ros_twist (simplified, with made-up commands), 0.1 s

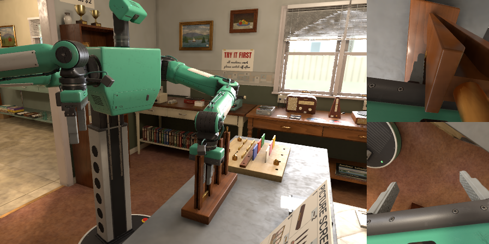R 437 -412 320, 0 0 -100, 82 -58 0, 110. L 618 -63 111, 0 0 -100, -96 -29 0, 14. Base. Camera 1106 -704 527, -66 71 -25, 73 68 1

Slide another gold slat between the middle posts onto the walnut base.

right_twist: {linear: {x: 0.000, y: 0.000, z: 0.000}, angular: {x: 0.00, y: 0.00, z: 0.00}}
right_gripper: {position: 0.110}
left_twist: {linear: {x: 0.003, y: -0.001, z: 0.049}, angular: {x: 0.00, y: 0.00, z: 0.00}}
left_gripper: {position: 0.014}
cmd_vel: {linear: {x: 0.000, y: 0.000}, angular: {z: 0.00}}
